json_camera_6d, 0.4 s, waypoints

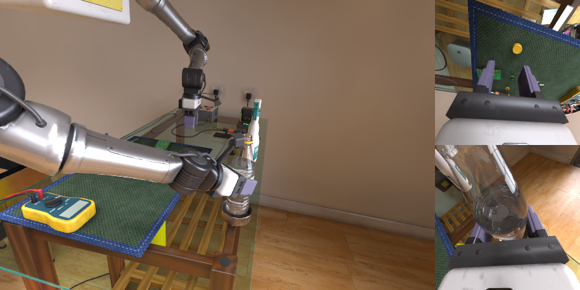R 60 92 583, 70 22 68, 60 35 -72, 59. L -105 -86 897, -8 92 38, -13 37 -92, 46. Base. Camera 421, 8 -92 -38
{"right": {"position": [0.060, 0.092, 0.583], "rotation": [0.395, -0.911, -0.114, 0.599, 0.350, -0.720], "gripper": 0.059}, "left": {"position": [-0.105, -0.086, 0.897], "rotation": [0.988, 0.127, -0.092, -0.134, 0.372, -0.919], "gripper": 0.046}, "base": [0.000, 0.000, 0.000]}

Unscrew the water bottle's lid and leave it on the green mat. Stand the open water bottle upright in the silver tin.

{"right": {"position": [0.059, 0.100, 0.585], "rotation": [0.394, -0.912, -0.114, 0.599, 0.349, -0.721], "gripper": 0.054}, "left": {"position": [-0.105, -0.086, 0.896], "rotation": [0.988, 0.127, -0.093, -0.134, 0.371, -0.919], "gripper": 0.046}, "base": [0.000, 0.000, 0.000]}
